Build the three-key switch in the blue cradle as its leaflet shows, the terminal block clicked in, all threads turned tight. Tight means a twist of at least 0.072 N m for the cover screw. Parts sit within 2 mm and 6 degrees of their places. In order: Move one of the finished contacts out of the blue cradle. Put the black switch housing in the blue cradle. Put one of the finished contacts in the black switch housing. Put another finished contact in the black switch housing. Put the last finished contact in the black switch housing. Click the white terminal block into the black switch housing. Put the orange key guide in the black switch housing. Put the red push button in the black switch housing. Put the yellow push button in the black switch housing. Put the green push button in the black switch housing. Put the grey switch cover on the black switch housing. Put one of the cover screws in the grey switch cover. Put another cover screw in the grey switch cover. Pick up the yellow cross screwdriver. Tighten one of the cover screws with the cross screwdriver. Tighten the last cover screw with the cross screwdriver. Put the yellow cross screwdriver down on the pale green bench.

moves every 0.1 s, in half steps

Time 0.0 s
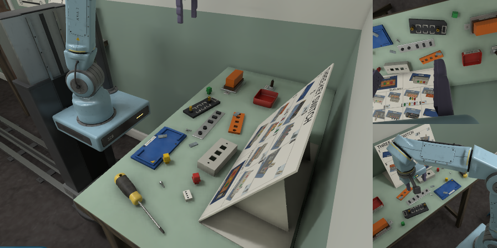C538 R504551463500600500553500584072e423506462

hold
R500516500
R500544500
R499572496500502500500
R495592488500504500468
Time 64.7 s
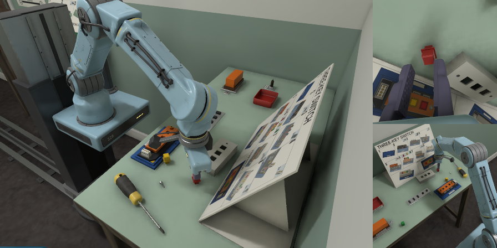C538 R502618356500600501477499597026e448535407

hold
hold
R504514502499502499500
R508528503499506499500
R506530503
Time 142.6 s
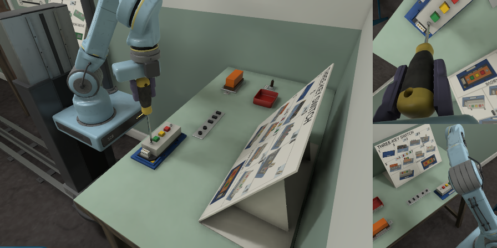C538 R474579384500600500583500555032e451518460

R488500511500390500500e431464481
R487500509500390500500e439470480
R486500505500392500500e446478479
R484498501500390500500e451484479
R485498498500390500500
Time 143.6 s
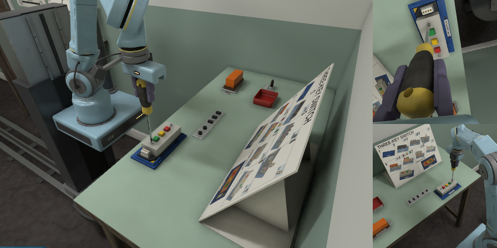C538 R468579383500600500416500554032e427508450

R495504491501448499500e503500494
R500508497500474500500
R499508501
R500508500
R500508500
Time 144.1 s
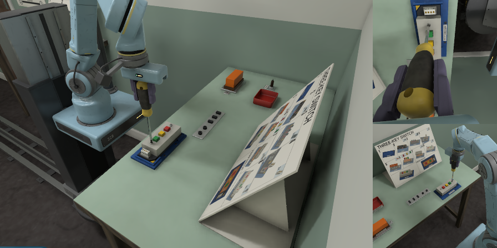C538 R468581382500600500408500538032e428508450

hold
hold
R501506504500524500500
R504506507500552500500
R507506510500576500500
R509506510500594500500
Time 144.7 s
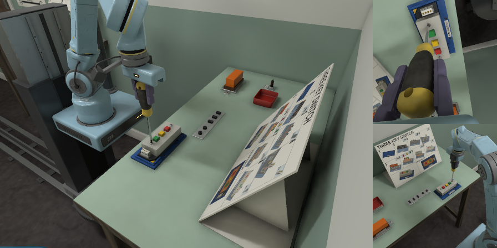C538 R468581384500600500426500567032e428508451

R512506510500602500500e526506517
R514506506500604500500e533510519
R515506505500606500500e536512519
R515506502499612499500e542514519
R519506497500614500500e551520521
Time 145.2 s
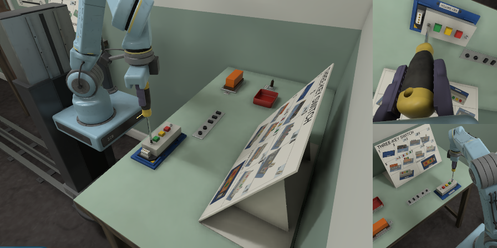C538 R471581385501600500515499599032e436511456

R520506495499616501500e560526521
R516506494497616500500e567532523
R513506488497616500500e571538522
R508506485499614499500e576544515
R508506485497614500500e579550512
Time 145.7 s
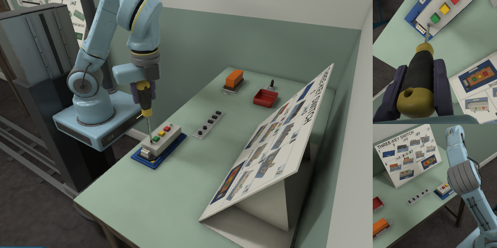C538 R475581383501600501594499534032e454520460

R503506486496614501500e579556509
R502506485497614503500e578564502
R497506481499614501500e574566495
R492506483499614501500e570568490
R491506487497616503500e566570489
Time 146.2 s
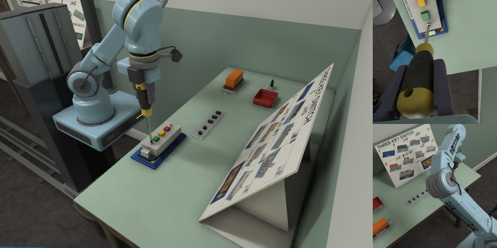C538 R475581379501600501575500434032e472535460

R486506491497616503500e561572487
R483506494497614503500e555574483
R485506495498614504500e549572477
R486508499498598504500
R490506501498576504500
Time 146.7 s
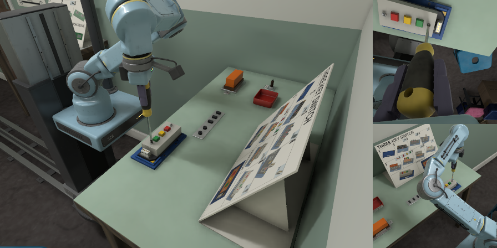C538 R471581377501600500483500402032e485551455

R494504503498544504500
R497498500500508503500
R499494499500494503500
R499490499500494503500
R503492500500484503500
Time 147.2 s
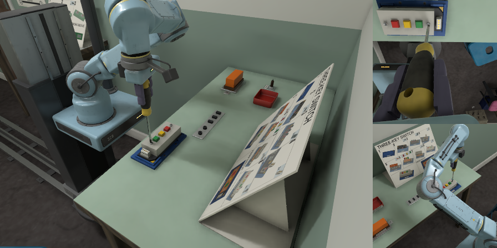C538 R471580377500600500468500405032e486553454

R504494502500462500500
R510498502500434500500
R513498502500408500500e468452518
R517498504501392501500e460444518
R514498503503390500500e451438518
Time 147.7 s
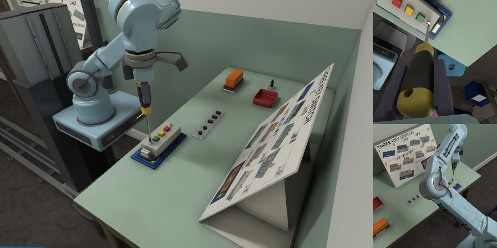C538 R473579378500600499526500403032e478542458

R510500508501392499500e445438517
R509500513500390500500e441438516
R506498516500390500500e437440514
R504498516500388500500e433442507
R498498515500390500500e429446500
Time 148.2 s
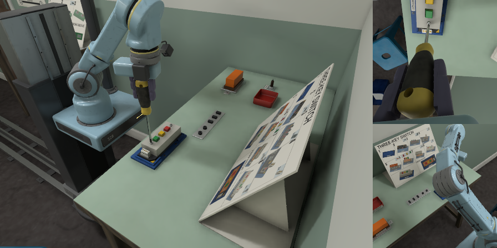C538 R475579381500600500597500474032e462525461

R499498514501390501500e428448495
R495498513501390501500e428454490
R492500512500390500500e428460487
R490500512500392500500e433466486
R487498509500390500500e437472482
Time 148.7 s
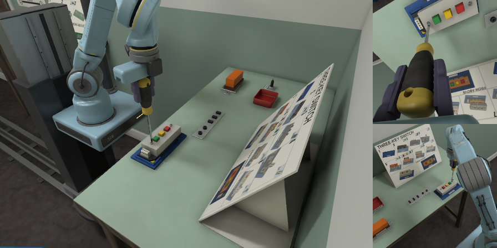C538 R474579385500600500563500578032e443513458

R483498505500388500500e444478480
R484500501500390500500e453482481
R486500499500392500500e461486481
R486500497500396500500
R487498495500400500500
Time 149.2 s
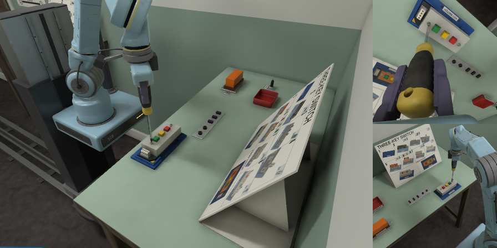C538 R470579385500600500465500594032e430509453

R491498490501400501500
R493500490501406501500
R493502490501422499500
R495504491501446499500
R499508496500472500500
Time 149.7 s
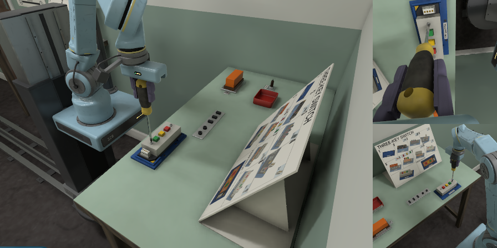C538 R468580382500600501409500542032e427508449

R501510499
R501508501
R500508500
hold
hold
